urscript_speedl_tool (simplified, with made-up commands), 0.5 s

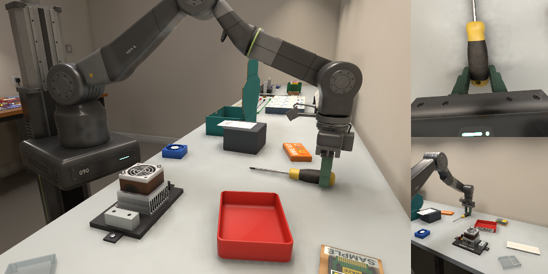R 275 274 564, 0 100 0, 46 0 89, 33. Camera 1089, 0 29 96, 100 1 0

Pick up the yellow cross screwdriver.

speedl(in_tool([0.007, 0.001, -0.052, 0.01, 0.16, 0.00]), a=5)
rq_move(181)
